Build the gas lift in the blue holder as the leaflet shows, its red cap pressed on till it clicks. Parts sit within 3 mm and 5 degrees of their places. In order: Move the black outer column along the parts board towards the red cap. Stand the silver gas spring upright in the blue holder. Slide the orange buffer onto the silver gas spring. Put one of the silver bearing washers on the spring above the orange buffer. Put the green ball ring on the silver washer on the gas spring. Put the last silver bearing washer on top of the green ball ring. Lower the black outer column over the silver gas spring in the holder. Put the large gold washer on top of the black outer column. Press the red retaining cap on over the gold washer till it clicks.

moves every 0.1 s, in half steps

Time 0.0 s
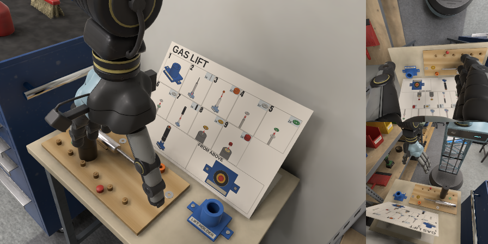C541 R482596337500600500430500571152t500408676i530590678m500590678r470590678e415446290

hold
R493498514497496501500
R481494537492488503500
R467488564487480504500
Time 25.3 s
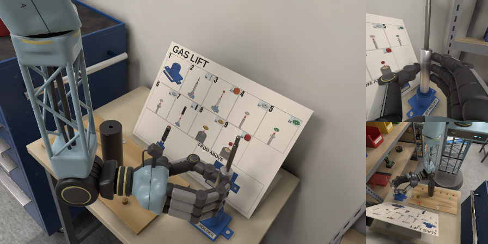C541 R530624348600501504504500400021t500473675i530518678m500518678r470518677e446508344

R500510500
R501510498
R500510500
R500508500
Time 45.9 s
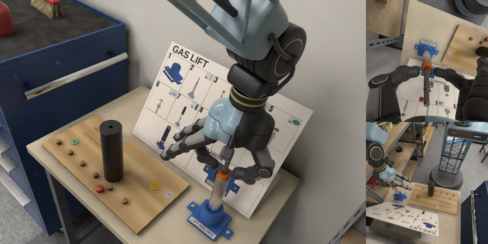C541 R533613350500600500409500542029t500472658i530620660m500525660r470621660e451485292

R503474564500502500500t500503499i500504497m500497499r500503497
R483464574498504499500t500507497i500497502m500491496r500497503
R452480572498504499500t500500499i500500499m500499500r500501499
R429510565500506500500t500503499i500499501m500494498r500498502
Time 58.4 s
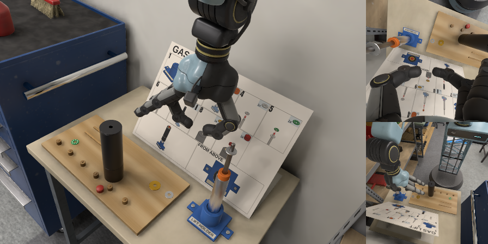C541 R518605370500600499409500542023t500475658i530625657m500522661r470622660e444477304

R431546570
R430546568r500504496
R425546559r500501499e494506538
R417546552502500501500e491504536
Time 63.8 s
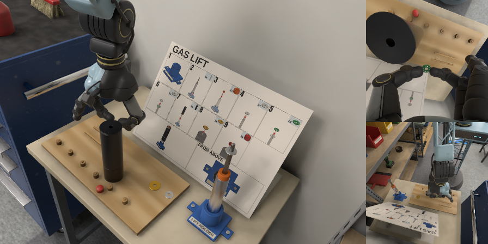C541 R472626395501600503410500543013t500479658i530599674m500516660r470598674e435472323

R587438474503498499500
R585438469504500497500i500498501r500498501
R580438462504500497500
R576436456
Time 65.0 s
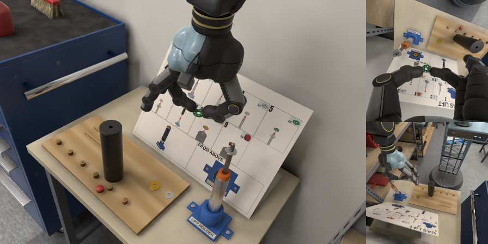C541 R517585360504599510409500542013t500480658i530596676m500516660r470595676e435464287

R566482446501500498500
R557502462501500498500
R540512478
R524512488
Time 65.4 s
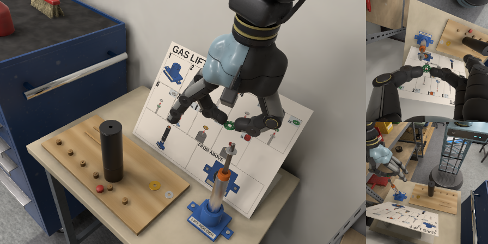C541 R529584351505599511409499542013t500479658i530596676m500516660r470595676e439468283

R512508495
R505504498
R503502499
hold
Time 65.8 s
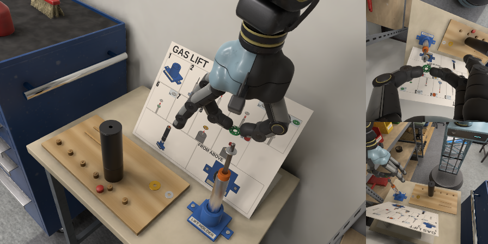C541 R531585350505599511409500542013t500479658i530596676m500516660r470595676e441470283

hold
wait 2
R500502500
R499506497
R500510496
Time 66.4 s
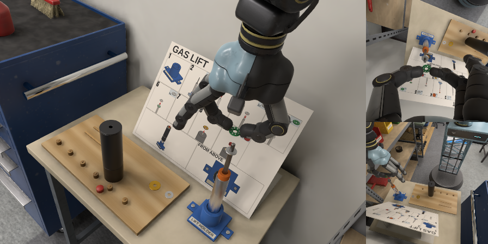C541 R531586350505599511409500542013t500479658i530596676m500516660r470595676e441470283

R500510496
R500510496
R500510496
R500510496
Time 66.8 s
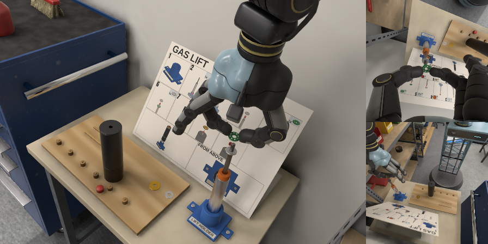C541 R531588349505599511409500542013t500479658i530596676m500516660r470595676e441470282

R500510496e505506489
R500510496e505506489
R502510496
R502510501
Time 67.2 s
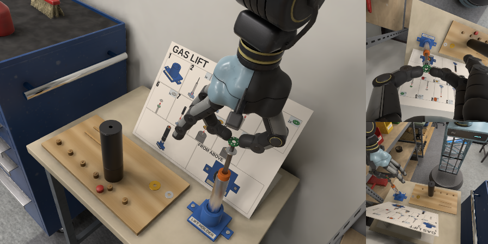C541 R531590348505599511409500542013t500479658i530596676m500516660r470595676e442472281

R501508503
R501506503
R502504505
R502504505
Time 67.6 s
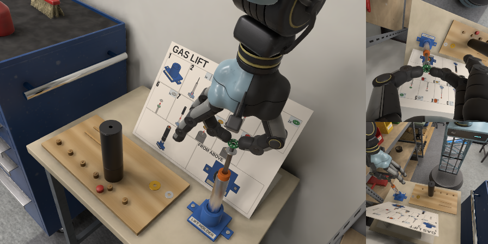C541 R532592349505599511409500542013t500479658i530596676m500516660r470595676e443473281

R501504503
R500504500497500501500
R500504500495500502500
R499506502489500504500
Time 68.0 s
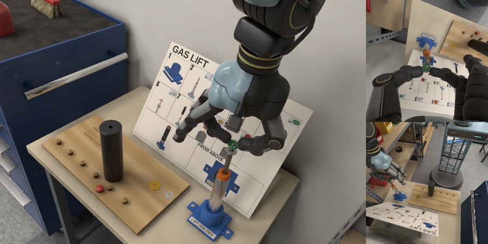C541 R532593349504600509409500542013t500479658i530596676m500516660r470595676e444474283

R500508500488500505500
R500510500490500506500
R500510500492500503500
R499510502495500502500
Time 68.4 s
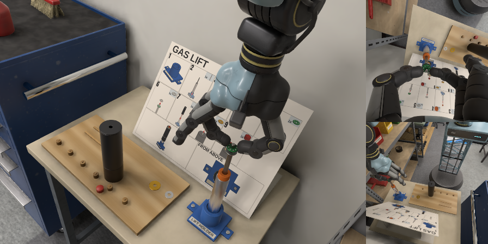C541 R532595349501600502409500542013t500480658i530596676m500516660r470595676e446476288

hold
R501502498497500501500
hold
hold
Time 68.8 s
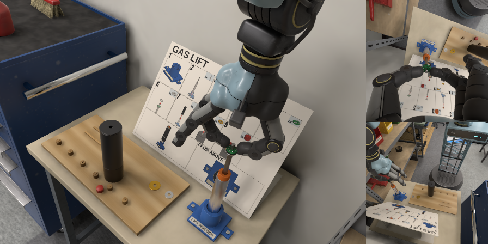C541 R532596349500600500409500542013t500480658i530596676m500516660r470595676e446477289

hold
R500502500t500505497i500499500m500492497
Rt500502499m500497499
Rt500499500i500501500m500501500
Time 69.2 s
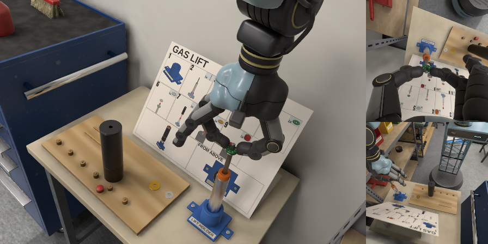C541 R532596349500600500409500542013t500479658i530595676m500516661r470595676e446477289

Ri500501500
Rt500498500
Rt500497500i500508496m500504500r500508496
Rt500496500i500517490m500506500r500516491
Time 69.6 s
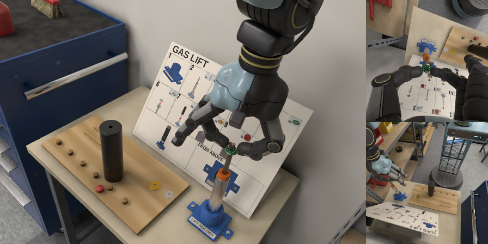C541 R532596349500600500409500542017t500478658i530600674m500518660r470599674e446477289

Rt500497500i500520488r500517490
Rt500499500i500516489r500516490
R497500496i500513490r500513491
R490494479i500509493r500510492
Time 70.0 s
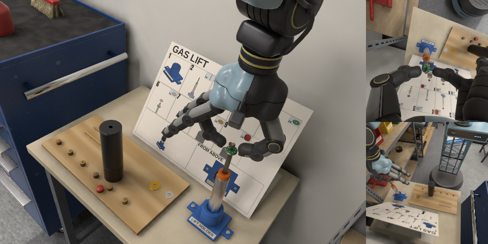C541 R531596348500600500409500542023t500476658i530620661m500522661r470618662e446477289

R479492462500502500500i500506495r500507494
R458510459500510500500r500505496
R444538465500520500500i500500499
R438560480500524500500i500504497
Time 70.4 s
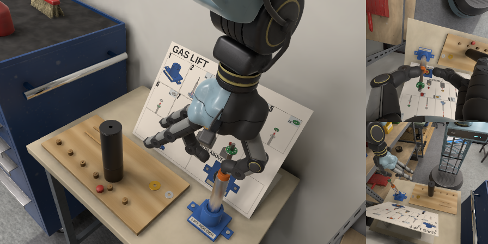C541 R522601340501600500414501551023t500476658i530620661m500522661r470625657e442471285

R437572491502528501500i500503497
R442578504501530503500i500505496
R450580515499530502500i500502498
R461580529500530500500i500501499
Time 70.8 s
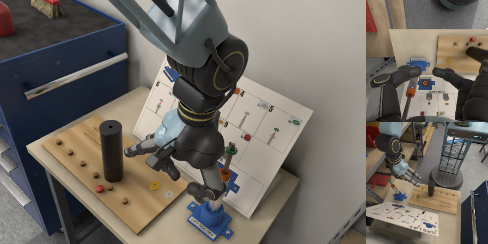C541 R510618342500600500428500569023t500476658i530625657m500522661r470625657e442471289

R470580541500530500500
R485578553500530500500
R495574563500530500500
R498570566500528500500
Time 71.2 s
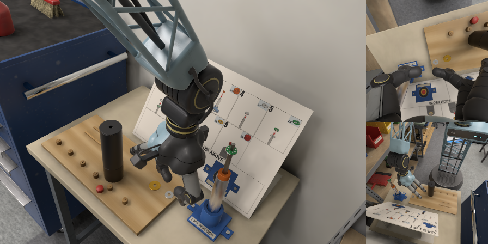C541 R507635354500600500446500584023t500476658i530625657m500522661r470625657e447479302

R499568564500526500500
R502560550500520500500
R502552532501512498500
R502536514501506498500
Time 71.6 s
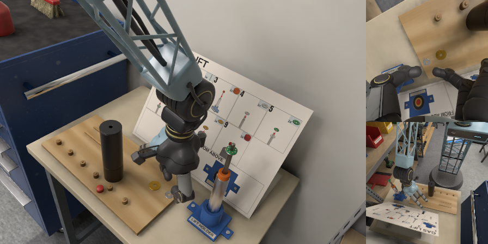C541 R508648363500600500457500590023t500476658i530625657m500522661r470625657e450490314

R500524504
R500514500
R498508499
hold
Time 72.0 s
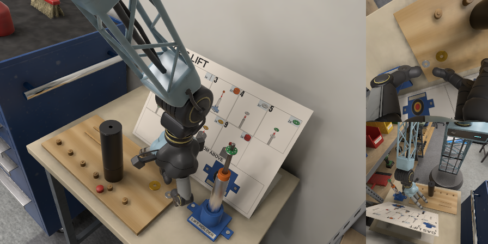C541 R508650364500600500457500590023t500476658i530625657m500522661r470625657e451493315

hold
hold
R497514496
R496526496
R495526497
